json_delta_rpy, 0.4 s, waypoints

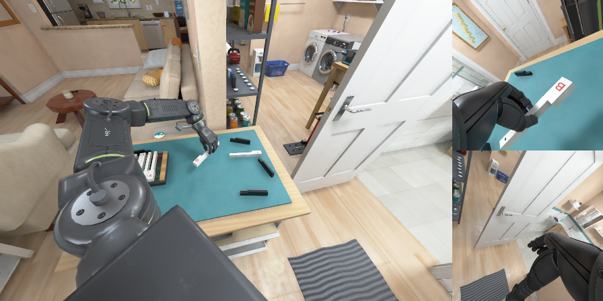R 517 -216 1413, 0 0 -100, 100 0 0, 81, tips 13 -10 103, 18 89 104, 3 90 105, -11 90 102, -24 88 86. L 421 443 926, 0 0 -100, -5 100 0, 7, tips 14 -30 105, 18 -50 105, 3 -49 106, -11 -48 102, -23 -45 92. Base. Head 42 46. Camera 113 56 1434, 52 46 -72, 67 -74 0

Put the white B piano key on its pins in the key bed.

{"right": {"position": {"x": -0.1, "y": -0.3, "z": 0.0}}, "left": {"position": {"x": -93.1, "y": 100.9, "z": 0.1}, "rotation": {"roll": -0.2, "pitch": 0.0, "yaw": 27.0}, "grip": 0.00, "thumb": {"thumb_x": -1.6, "thumb_y": -17.1, "thumb_z": -6.0}, "index": {"index_x": -0.6, "index_y": 9.4, "index_z": -3.7}, "middle": {"middle_x": 0.3, "middle_y": 7.0, "middle_z": -3.0}, "ring": {"ring_x": 0.3, "ring_y": 1.6, "ring_z": -0.2}, "little": {"little_x": 0.0, "little_y": -0.7, "little_z": 0.0}}, "base": {"forward": -0.2, "left": 0.1, "turn_left": 0.0}}
